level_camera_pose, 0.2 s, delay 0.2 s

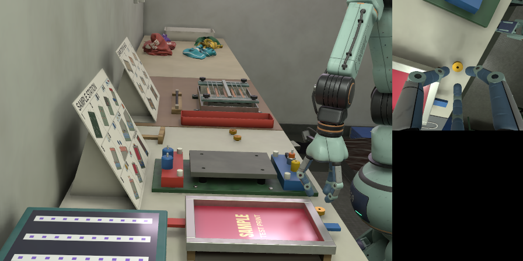R 327 500 1136, 0 100 1, 99 0 -14, 37, tips 0 -26 146, 23 13 146, -23 13 146. Base. Camera 561, 1 30 95, 100 -5 0
R582625534500600501599500486037t500500500i500500500m500500500 B500500500

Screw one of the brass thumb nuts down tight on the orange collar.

R582633534500600501599500486037
